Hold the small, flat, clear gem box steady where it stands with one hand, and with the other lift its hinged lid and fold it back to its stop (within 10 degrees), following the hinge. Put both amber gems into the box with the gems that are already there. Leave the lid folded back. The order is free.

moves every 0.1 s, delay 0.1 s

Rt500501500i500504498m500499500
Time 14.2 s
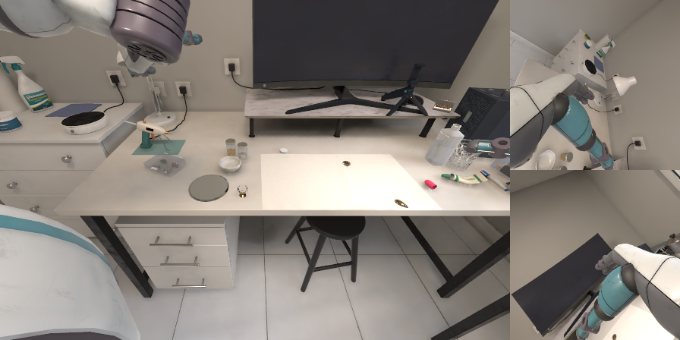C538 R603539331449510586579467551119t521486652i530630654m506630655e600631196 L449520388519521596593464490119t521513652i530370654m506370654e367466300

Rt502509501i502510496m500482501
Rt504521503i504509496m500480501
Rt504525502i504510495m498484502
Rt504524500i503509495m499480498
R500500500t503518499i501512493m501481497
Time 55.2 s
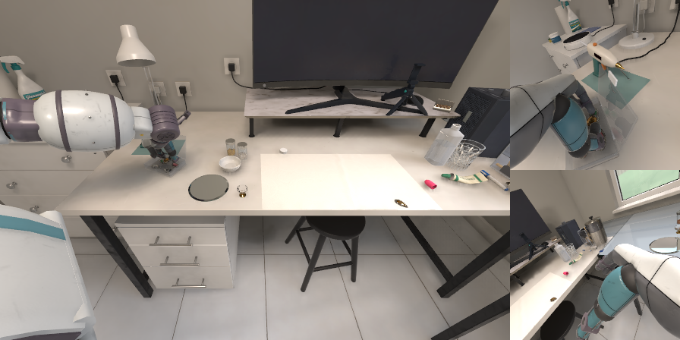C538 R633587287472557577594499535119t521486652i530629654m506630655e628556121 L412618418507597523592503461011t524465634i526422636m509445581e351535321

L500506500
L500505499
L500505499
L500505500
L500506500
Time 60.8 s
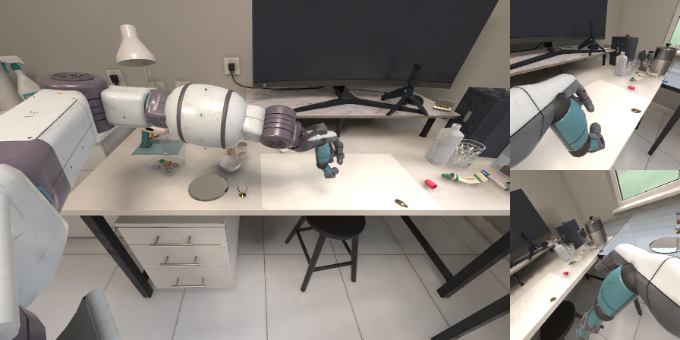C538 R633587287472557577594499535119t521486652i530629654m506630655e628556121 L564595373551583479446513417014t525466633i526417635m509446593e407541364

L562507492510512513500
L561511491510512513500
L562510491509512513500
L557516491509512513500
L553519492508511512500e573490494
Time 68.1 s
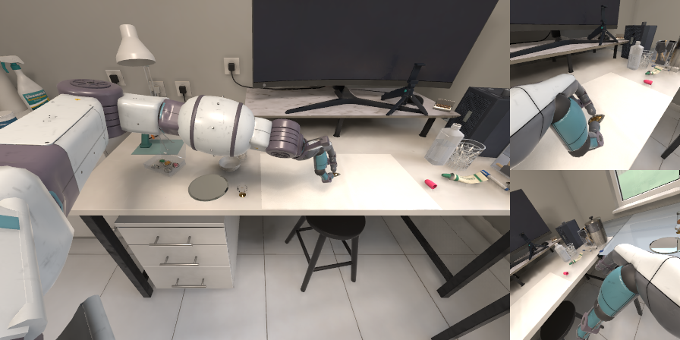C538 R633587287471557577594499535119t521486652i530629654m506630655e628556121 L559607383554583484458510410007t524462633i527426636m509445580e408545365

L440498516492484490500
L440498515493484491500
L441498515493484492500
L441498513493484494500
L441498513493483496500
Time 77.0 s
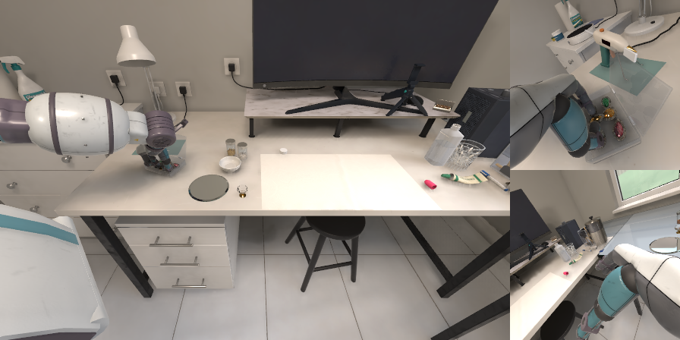C538 R633588287472557577594499535119t521486652i530629654m506630655e628556121 L408622409503599514592503460008t524463633i527425635m509445580e349532319

Lt500505500i499495500
hold
Lt500504500
hold
L499493499
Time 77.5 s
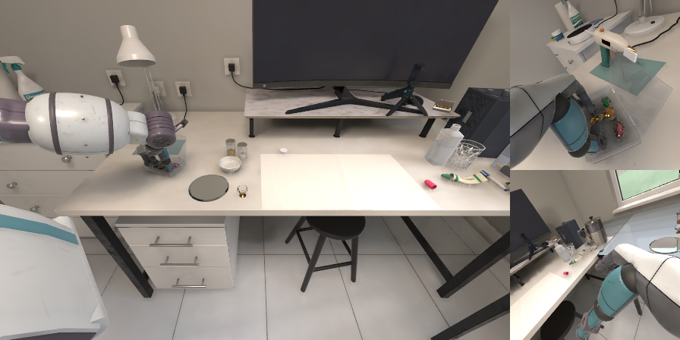C538 R633588287472557577594499535119t521486652i530629654m506630655e628556121 L408622409503599514592503460016t524468633i526420636m509445580e349532319

L499483498
L503471495502500499500t500498501i500499500m500501504
L509464492505500498500t500497501m500500507
L519461489510500496500t500496500m500500508e492499487
L528463487514500494500m500500507e491502487
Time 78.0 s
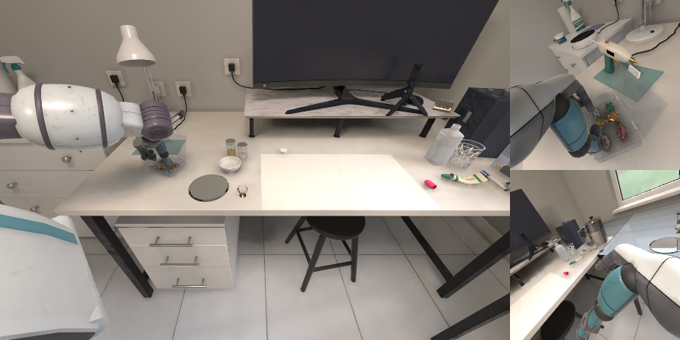C538 R633588287471557577594499535119t521486652i530629654m506630655e629556121 L409612407504598517592503460015t524468634i526419636m509445584e347530315

L534467486516500493500m500501505e496503493
L535472486517500492500m500500503e497502495
L535476487516501493500e500503500
L533479488515501493500m500500501e502503503
L528483490513501494500e502503504
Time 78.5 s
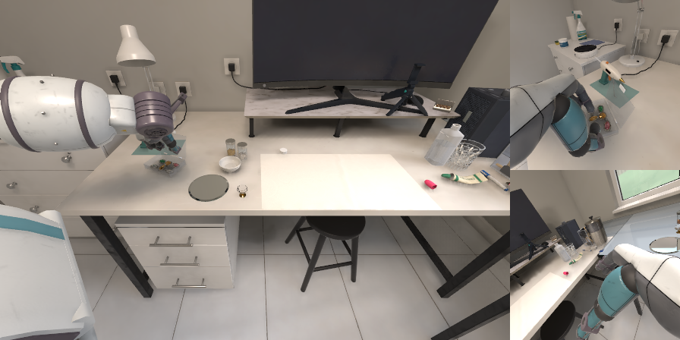C538 R633587287471557577594499535119t521486652i530629654m506630655e628556121 L425595402515589542592503461013t524465633i526418636m509446592e345531312

L524486492512500494500
L519489494509500495500
L515492495507501497500
L509495497504501498500
L504498499502500499500
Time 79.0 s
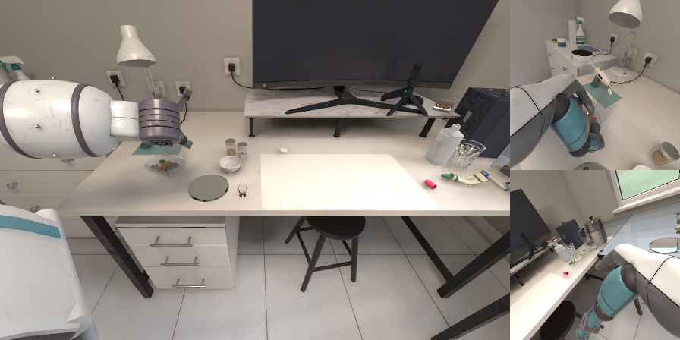C538 R633587287472557577594499535119t521486652i530629654m506630655e628556121 L437587398522578558592503461012t524465633i526418636m509446593e346532314

hold
hold
L500500500
hold
hold
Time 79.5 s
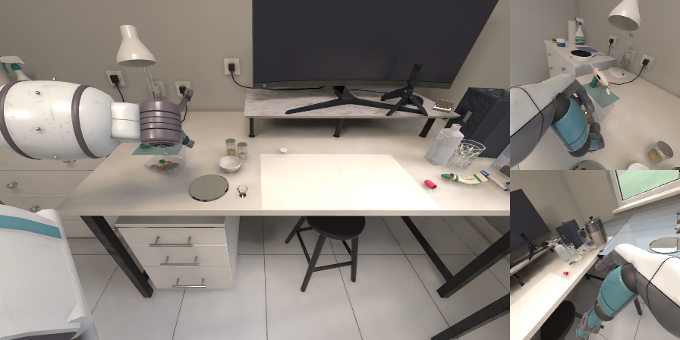C538 R633587287472557577594499535119t521486652i530629654m506630655e628556121 L438587398523577559592503461012t524465633i526418636m509446593e347532315

hold
hold
hold
hold
hold
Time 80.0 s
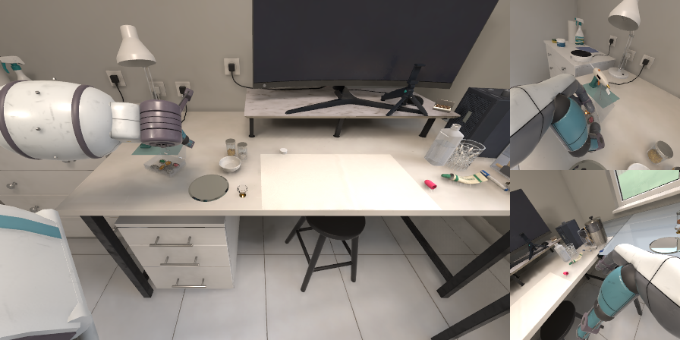C538 R633587287472557577594499535119t521486652i530629654m506630655e628556121 L438587398523577559592503461012t524465633i526418636m509446593e347532315

done
